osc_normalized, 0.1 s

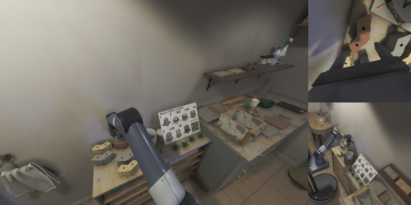R 639 161 128, 1 -1 -100, -78 -63 0, 88. Base. Camera 24 119 829, 77 -34 -54, -40 -92 0

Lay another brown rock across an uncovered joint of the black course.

[-0.002, 0.001, -0.033, 0.000, 0.000, 0.000, -0.60, 0.000, 0.000, 0.000]
